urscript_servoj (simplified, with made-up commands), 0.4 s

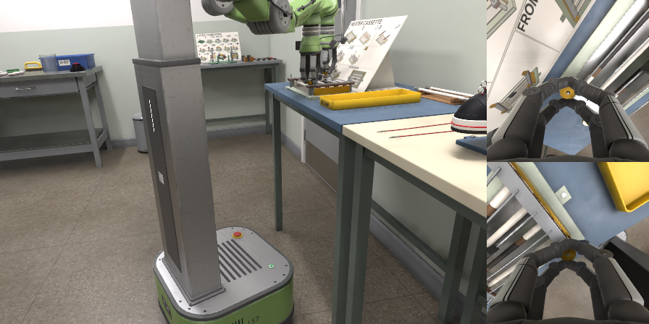R joints -28 -34 84 54 132 132 -56, 405 -29 889, 0 0 -100, -82 -58 0, 0, tips 19 -2 145, 18 5 147, -18 2 145, -18 -5 147. L joints -7 30 28 43 45 -127 65, 631 133 888, 0 0 -100, -97 -24 0, 0, tips 19 4 145, 18 -3 145, -18 -4 146, -18 2 145. Torso joints 734. Base. Camera -434 -1000 1055, 46 82 -35, 86 -51 -6
right: servoj([-0.4830, -0.5850, 1.4622, 0.9441, 2.3006, 2.2991, -0.9729])
right: rq_move(255)
right: set_thumb([0.019, -0.002, 0.145])
right: set_index([0.018, 0.005, 0.147])
right: set_middle([-0.018, 0.002, 0.145])
right: set_ring([-0.018, -0.005, 0.147])
left: servoj([-0.1186, 0.5299, 0.4834, 0.7541, 0.7791, -2.2081, 1.1430])
left: rq_move(255)
left: set_thumb([0.019, 0.004, 0.145])
left: set_index([0.018, -0.003, 0.145])
left: set_middle([-0.018, -0.004, 0.146])
left: set_ring([-0.018, 0.002, 0.145])
set_torso([0.734])
set_base([0.000, 0.000, 0.0000])

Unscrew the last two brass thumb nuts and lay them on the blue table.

right: servoj([-0.4806, -0.5904, 1.4698, 0.9435, 2.3054, 2.2959, -1.9412])
right: set_thumb([0.018, 0.014, 0.136])
right: set_index([0.018, -0.025, 0.129])
right: set_middle([-0.018, -0.022, 0.130])
right: set_ring([-0.018, 0.024, 0.128])
left: servoj([-0.1158, 0.5005, 0.5753, 0.6715, 0.7635, -2.1710, 2.0887])
left: rq_move(254)
left: set_thumb([0.018, -0.013, 0.135])
left: set_index([0.018, 0.021, 0.130])
left: set_middle([-0.018, 0.023, 0.129])
left: set_ring([-0.018, -0.022, 0.129])
set_torso([0.733])
